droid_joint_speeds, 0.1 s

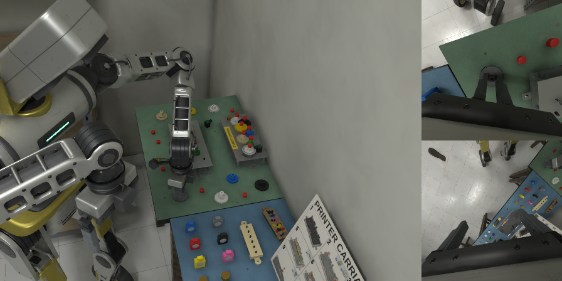R joints 133 37 -102 102 -54 97 -117, 379 -140 436, 0 0 -100, 0 100 0, 110. L joints 47 68 -88 123 54 -68 74, 285 267 19, 0 0 -100, -21 98 0, 18. Torso joints 479. Base. Camera 733 -484 1129, -30 64 -70, 88 47 5

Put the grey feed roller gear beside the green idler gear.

[0.00, 0.00, 0.00, 0.00, 0.00, 0.00, 0.00, 0.00, 0.00, 0.00, 0.00, 0.00, 0.00, 0.00, 0.00, 0.93, 0.000, 0.000, 0.000, 0.00]
